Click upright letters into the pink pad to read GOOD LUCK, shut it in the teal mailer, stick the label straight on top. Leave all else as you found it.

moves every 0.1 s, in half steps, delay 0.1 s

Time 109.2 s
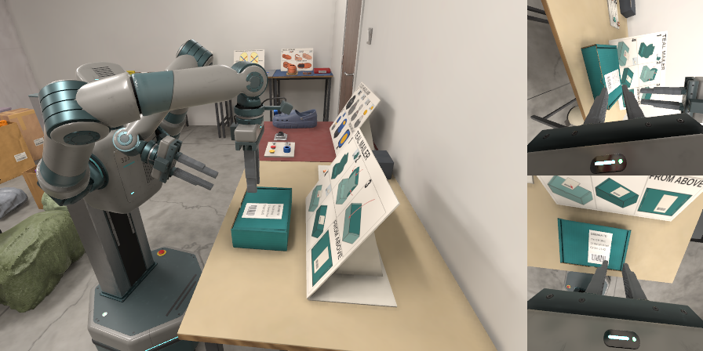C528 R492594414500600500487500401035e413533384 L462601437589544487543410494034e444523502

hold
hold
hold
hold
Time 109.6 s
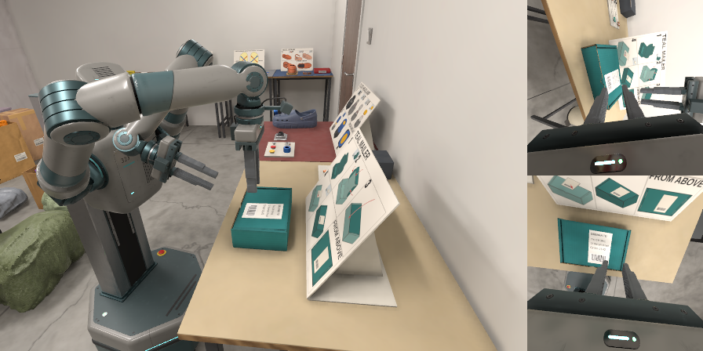C528 R492594414500600500487500401035e413533384 L462601437589544487543410494034e444523502

done
